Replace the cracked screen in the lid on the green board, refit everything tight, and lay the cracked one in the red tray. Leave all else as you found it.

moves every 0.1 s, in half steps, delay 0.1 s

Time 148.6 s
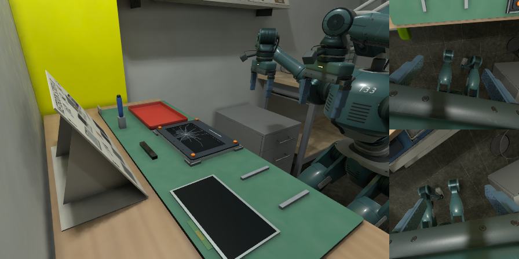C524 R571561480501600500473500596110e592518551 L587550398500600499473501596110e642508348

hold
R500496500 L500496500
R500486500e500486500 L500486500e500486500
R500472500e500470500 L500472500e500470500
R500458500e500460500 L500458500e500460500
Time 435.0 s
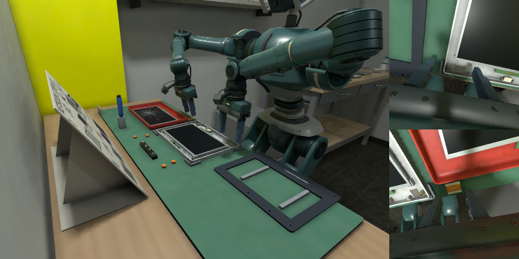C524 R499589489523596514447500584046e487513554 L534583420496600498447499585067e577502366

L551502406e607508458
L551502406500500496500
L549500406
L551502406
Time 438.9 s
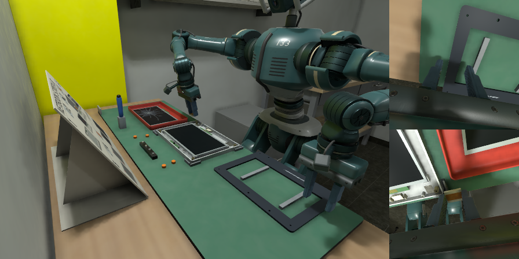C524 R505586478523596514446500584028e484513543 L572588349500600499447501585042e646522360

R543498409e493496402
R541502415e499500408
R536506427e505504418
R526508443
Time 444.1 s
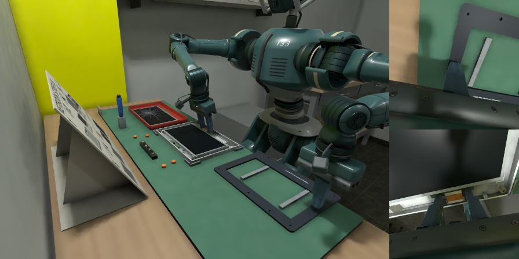C524 R517593454523596514446501584042e484517517 L572590349500600498447502585000e646523360

L500482500500500498540
L500494500500500498540
L500500500500500500533
hold
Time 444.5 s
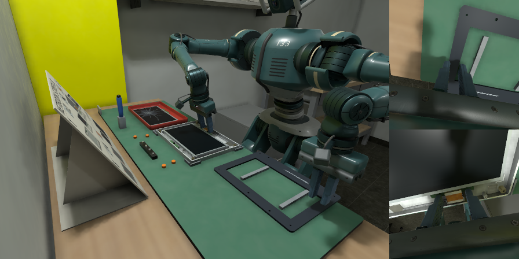C524 R517593454523596514446501584042e484517517 L572586349500600497447502585022e647522360

hold
hold
hold
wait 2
L498512500500500502500
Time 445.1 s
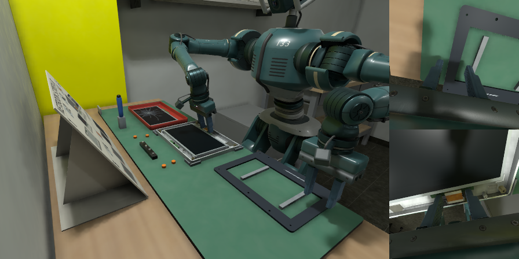C524 R517593454523596514446501584042e484517517 L572586349500600497447502585042e647522360

L498524500500500504500
L500528498500500504500
L500526498500500506500
L500522500
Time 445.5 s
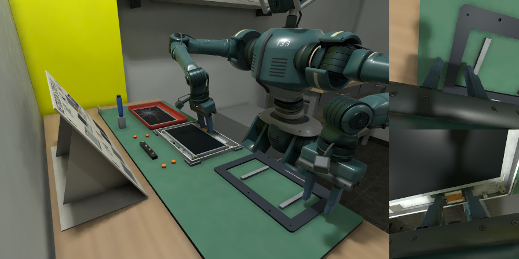C524 R517593454523596514446501584042e484517517 L572592349497600498447500585042e648523361

L500518502
L498510500
hold
hold
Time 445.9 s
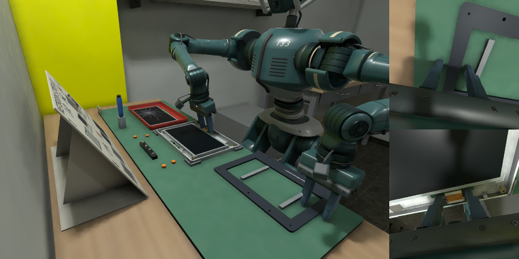C524 R517593454523596514446501584042e484517517 L572594349496600498447500585042e648523361

L500500500500500500460
hold
hold
hold
hold
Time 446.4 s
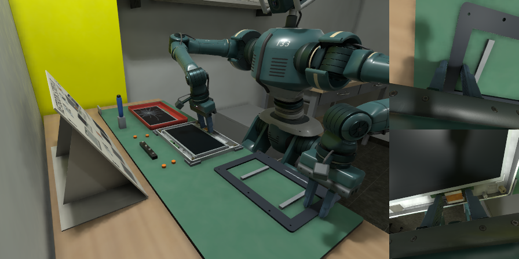C524 R517593454523596514446501584042e484517517 L572594349496600498447500585024e648523361

hold
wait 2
R500484502 L500492500
R498466502500500500460 L500484500
R486456504496500506460 L500480500
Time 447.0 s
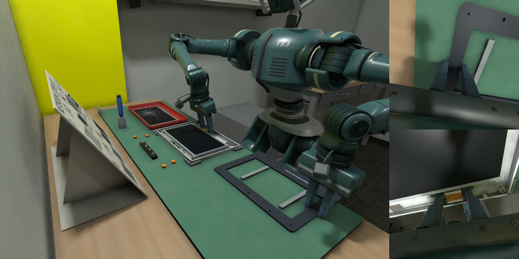C524 R517591455523596514446501584042e484515518 L572593349496600498447500585023e648523361

R468458509492500510460 L498480502
R439466518490500514500 L490474512
R413476525489500518500e498474560 L479470527
R407486529489500518500e500480558 L462476547500500498500
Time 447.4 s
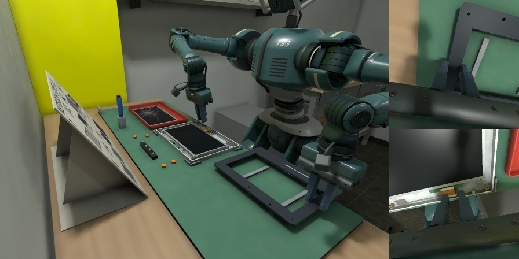C524 R509583457516598509446501584013e484511524 L571589350496600498447500585023e648523361

R415494527491500518500 L446484566
R433498520492500514500 L438492576502500498500
R454500514494500510500 L437498578
R476500507 L435500578
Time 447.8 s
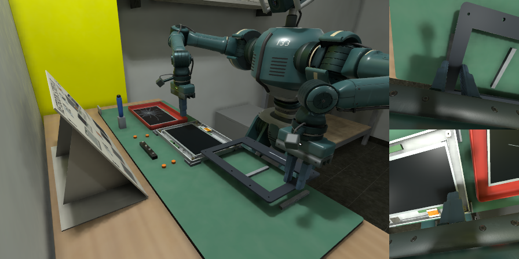C524 R490581462503600501446501584000e484508536 L559585365498600498447501585023e632517355

R492500502 L435500578502500500500e408472489
L435498580e398470497
L437498578502502498500
L437500578
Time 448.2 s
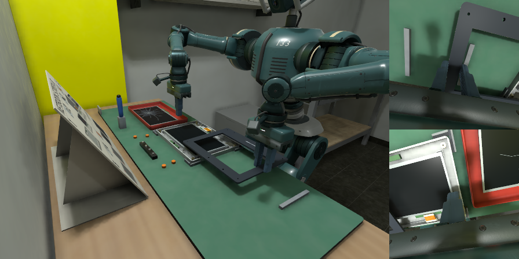C524 R488581463501600500446500584000e484508537 L546585380498600498447501585023e616512354

L435500578502500500500
L435500580502500500500
L437500578e405490531
L444502570502500500500e415492535
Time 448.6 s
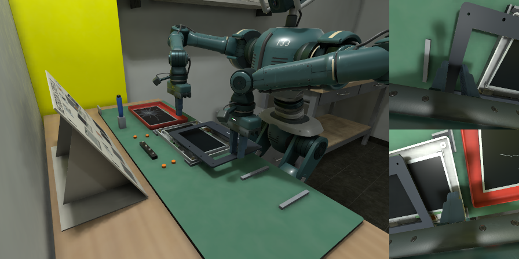C524 R488581463501600500446500584000e484508537 L532586398499600499447501585023e593510357

L452502558
L465508543502500500500
L477510529
L486506514
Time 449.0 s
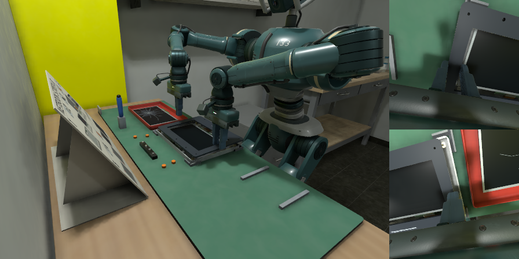C524 R488581463501600500446500584000e484508537 L521587412500600500447501585023e576510365

hold
L500500500
hold
hold
hold
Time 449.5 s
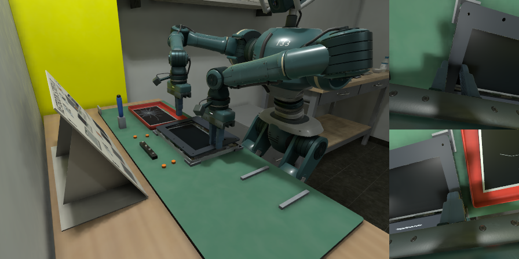C524 R488581463501600500446500584000e484508537 L520587413500600500447500585023e575510365

R500514500 L502508500
R498528502 L502516500500498502500
R498534502 L500518500
R500530500 L500512500
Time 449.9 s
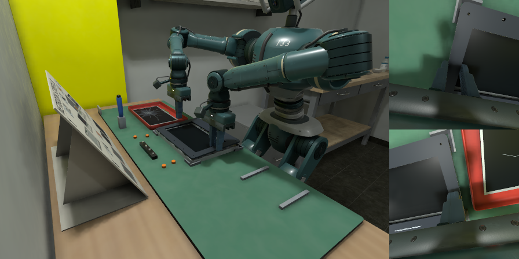C524 R488585463501600500446500584000e484510536 L520590413499600500447500585023e575511365

R502518500 L500510500500500498500
R500506500 L500508500
R498508500 L500506500
R498514500
